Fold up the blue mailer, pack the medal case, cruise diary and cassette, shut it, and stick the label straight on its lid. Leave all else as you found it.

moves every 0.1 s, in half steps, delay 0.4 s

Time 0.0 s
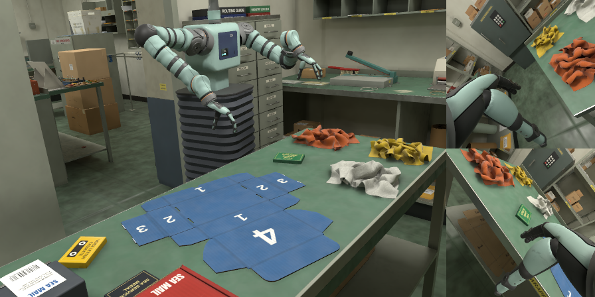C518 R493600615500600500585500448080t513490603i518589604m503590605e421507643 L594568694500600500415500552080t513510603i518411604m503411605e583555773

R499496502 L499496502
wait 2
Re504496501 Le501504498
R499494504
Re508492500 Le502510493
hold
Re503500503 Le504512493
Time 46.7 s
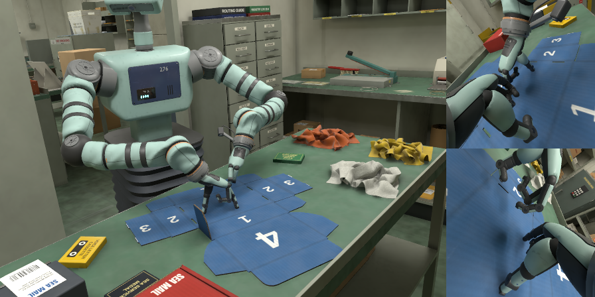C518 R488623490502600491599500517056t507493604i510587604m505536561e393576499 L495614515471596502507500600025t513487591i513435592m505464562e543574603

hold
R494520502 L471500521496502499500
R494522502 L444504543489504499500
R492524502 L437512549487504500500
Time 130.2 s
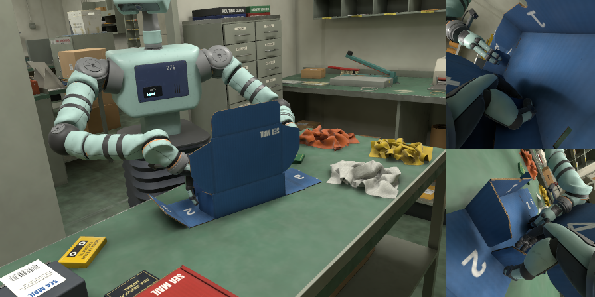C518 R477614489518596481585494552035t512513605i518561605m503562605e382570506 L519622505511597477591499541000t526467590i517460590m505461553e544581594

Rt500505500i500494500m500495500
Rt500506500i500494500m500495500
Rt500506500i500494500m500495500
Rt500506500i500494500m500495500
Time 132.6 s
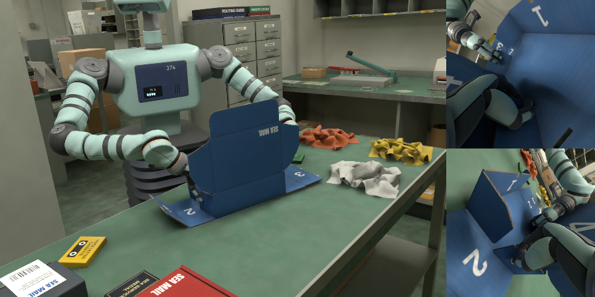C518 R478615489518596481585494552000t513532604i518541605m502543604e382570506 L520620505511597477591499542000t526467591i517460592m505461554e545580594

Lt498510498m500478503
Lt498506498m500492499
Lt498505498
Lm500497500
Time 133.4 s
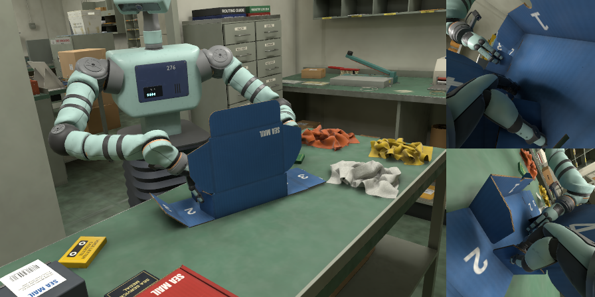C518 R477615489518596481585494552000t512532604i518541605m502543604e382570506 L520620505511597477591500542080t513512603i518411604m503412605e545580594

Ri497478487 Lt500498500
Lt501498501
Lt501497501
Lt501496502
Lt501495501
Lt500495501
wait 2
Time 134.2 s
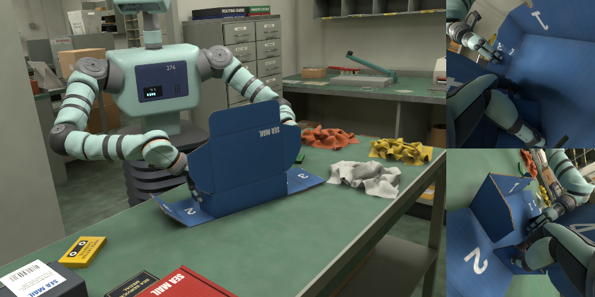C518 R477615489518596481585494552000t512532604i518541605m502543604e382570506 L520620505511597477591500542080t513511603i518411604m503410605e545580594

hold
Lt500498500
hold
hold
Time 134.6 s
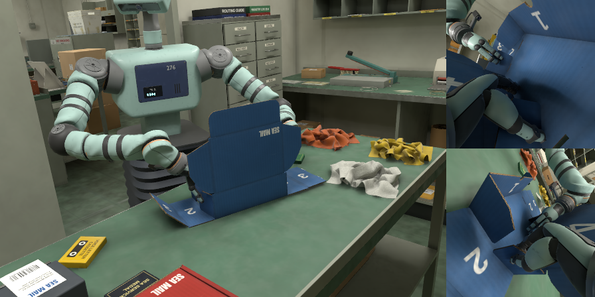C518 R477615489518596481585494552000t512532604i518541605m502543604e382570506 L520620505511597477591500542080t514507604i518411604m503410605e545580594

hold
hold
Rt504529484i497477486m502493496 Lt499500500
hold
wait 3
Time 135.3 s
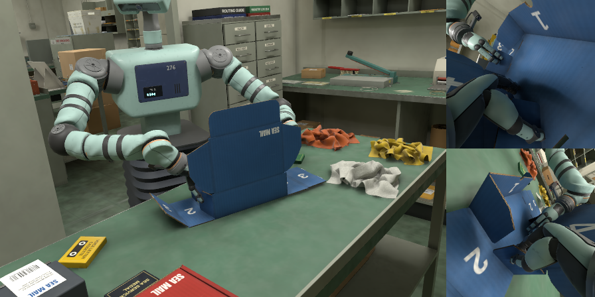C518 R477615489518596481585494552000t512532604i518541605m502543604e382570506 L520620505511597477591500542080t514506603i518411604m503410605e545580594

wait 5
Lt499500499
hold
Rm500494497
Lt499500500
hold
hold
hold
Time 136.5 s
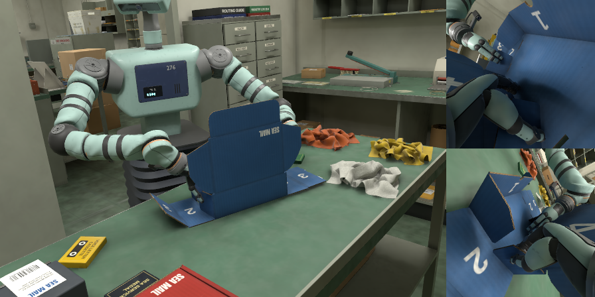C518 R477615489518596481585494552000t512532604i518541605m504543604e382570506 L520620505511597477591500542080t514506603i518411604m503410605e545580594

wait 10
Lt498499500
Lt498494503i500505501m500502500
L503498503501494502500t499494502i500509501m500505500
Ri497476485 L506498507501484502500t500495501
L507498510501480504500t500501500i500506500m500505500
L507498510501480504500i500505500m500505500
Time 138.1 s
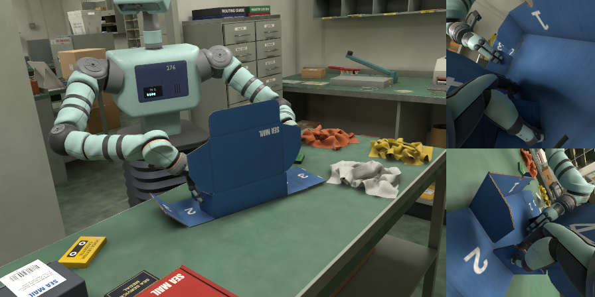C518 R477615489518596481585494552000t512532604i518541605m504543604e382570506 L520620505511597477591500542080t513506603i518411604m503411605e545580594

L507496508503482503500i500506500m500505500
L507496508503482503500i500506500m500505500
L505498511501480504500i500506500m500505500
L505498511501480504500i500506500m500505500
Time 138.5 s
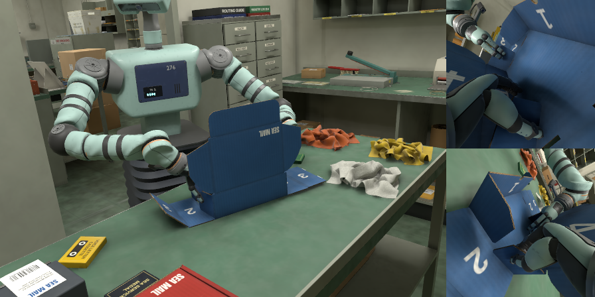C518 R477615489518596481585494552000t512532604i518541605m504543604e382570506 L521620506511597479585502552072t513503605i518421605m503416605e546581597

L507498508501480504500i500506500m500505500
L507498508501480504500i500505500m500505500
L507498508503482503500i500505500m500505500
L507498508503482503500i500505500m500505500
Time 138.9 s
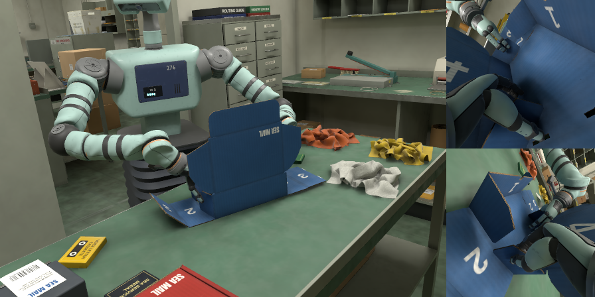C518 R477615489518596481585494552000t512532604i518540605m504543604e382570506 L523620508511598482577503564067t512505605i518428605m503422605e547581601

L507498510501480504500i500505500m500505500
L507498510501480504500i500505500m500505500
L507498508501482504500i500505500m500505500
L507498508501482504500i500505500m500505500
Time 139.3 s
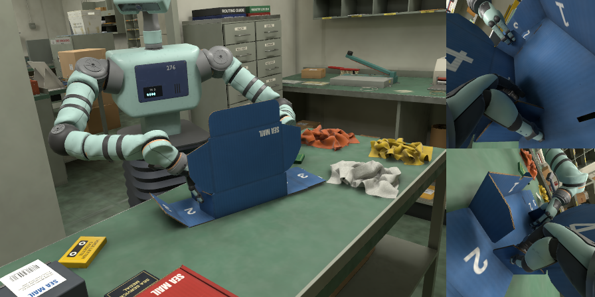C518 R477615489518596481585494552000t512532604i518540605m504543604e382570506 L525621510511598485566504575061t512505605i517434605m503428605e548582604

L504498507501488502500i500505500m500505500
Li500505500m500505500
Li500505500m500505500
Li500505500m500505500
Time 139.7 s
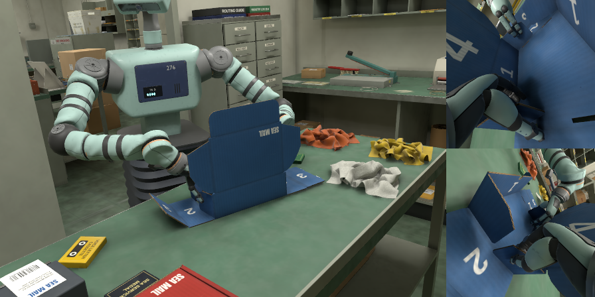C518 R477615489518596481585494552000t512532604i518540605m504543604e382570506 L526621512510599488554505584055t512505605i517440605m503434605e548583607

Ri497476485m500495498 Li500505500m500505500
Li500505500m500505500
L498500501i500505500m500505500
L498502501i500505500m500505500
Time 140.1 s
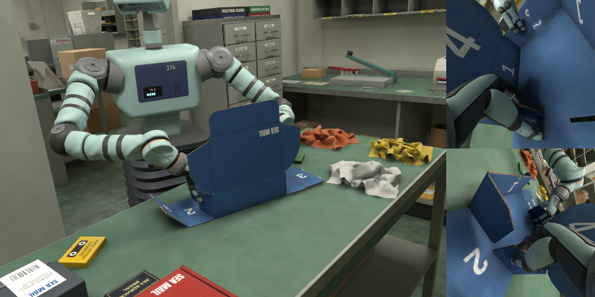C518 R477615489518596481585494552000t512532604i518540605m504543604e382570506 L527621512510599488551505586049t512505605i517446605m503440605e548583608

L500502500i500505500m500505500
L501502502i500505500m500505500
L499502502i500504500m500505500
Lm500505500
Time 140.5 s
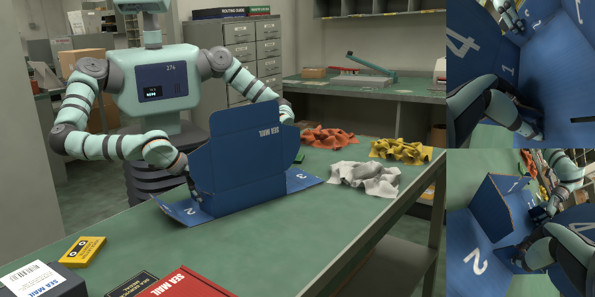C518 R477615489518596481585494552000t512532604i518540605m503543604e382570506 L527621512510599488551505586043t512505605i517452605m503446605e548583608

L498502501m500505500
L500502500m500506500
L500502500t500494501i500505498m500501499
R498500501 L498502501t500492502i500506498m500500499
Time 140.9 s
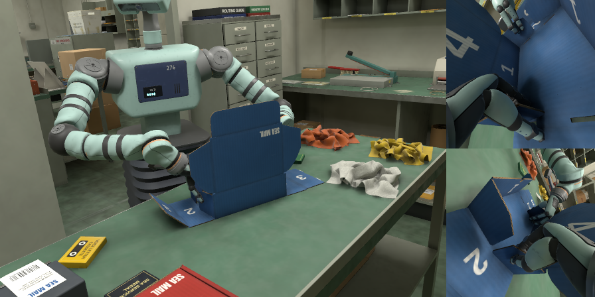C518 R477615489518596481585494552000t512532604i518540605m503543605e382570506 L527622512510599488551505586038t512505605i517456606m503452605e548584608

R486500496 L489502497t500491501i500506498m500500499
R472500491 L474502489
R460500485500502500500t505529485m501493497 L459500481e478516475
R450500479 L450500477499502502500i500499500e475518472
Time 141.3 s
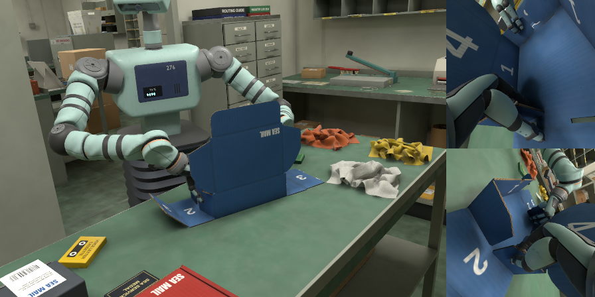C518 R477615489518596481585494552000t512532604i518540605m503543605e382570506 L527622512510599489551505586034t512505605i517460605m503456605e547584608

R448502480 L450500477t503491501i499500500m500501499e477514471
R453502480501502502500 L454500478498502501500t503491501i499502499m500502499e478510473
R475502478 L476500474498502501500t504490501i500502499
R495500483500502500500 L496500478t504490502i500503499
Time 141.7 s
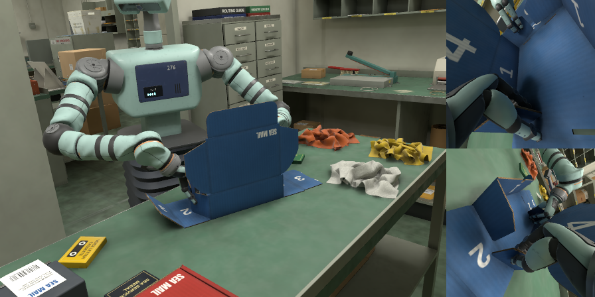C518 R471614487518596480586494551000t511532604i518539605m503544605e378570506 L521622510510599489551504586029t509502605i518464603m503457604e545585605

Lt503489501i500502499m500501500
L501500498t502488501i500502499m500501500
Lt502487501i500502499
Lt502487500i500501499m500501499
